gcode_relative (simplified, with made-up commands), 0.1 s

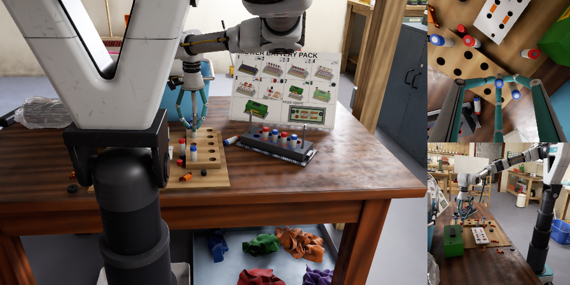R 637 -53 72, 0 0 -100, 98 21 0, 18, tips 0 -15 200, 14 8 200, -13 7 200. Base. Camera -447 -154 596, 88 2 -47, 3 -100 0

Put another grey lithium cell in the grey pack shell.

G91 G1 X0.0 Y0.0 Z0.0 A0.0 B0.0 C0.0 S0.8
M100 (thumb) 0.0 7.8 -2.9
M100 (index) -9.2 -5.1 -4.4
M100 (middle) 9.7 -5.1 -4.3
